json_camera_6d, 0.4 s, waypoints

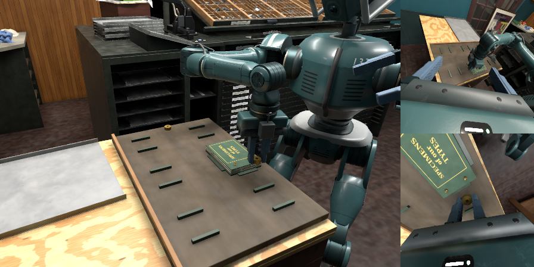R 145 61 720, -2 89 45, 99 -4 13, 22. L 317 -95 524, -90 29 32, 11 -57 81, 110. Base. Camera 490, 2 -89 -47
{"right": {"position": [0.145, 0.061, 0.720], "rotation": [-0.139, -0.452, 0.881, 0.990, -0.041, 0.135], "gripper": 0.022}, "left": {"position": [0.317, -0.095, 0.524], "rotation": [-0.421, -0.768, -0.483, 0.106, -0.570, 0.815], "gripper": 0.110}, "base": [0.000, 0.000, 0.000]}

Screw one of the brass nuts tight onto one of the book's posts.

{"right": {"position": [0.152, 0.056, 0.746], "rotation": [-0.385, -0.427, 0.818, 0.923, -0.162, 0.349], "gripper": 0.016}, "left": {"position": [0.317, -0.095, 0.524], "rotation": [-0.421, -0.768, -0.482, 0.105, -0.570, 0.815], "gripper": 0.110}, "base": [0.000, 0.000, 0.000]}
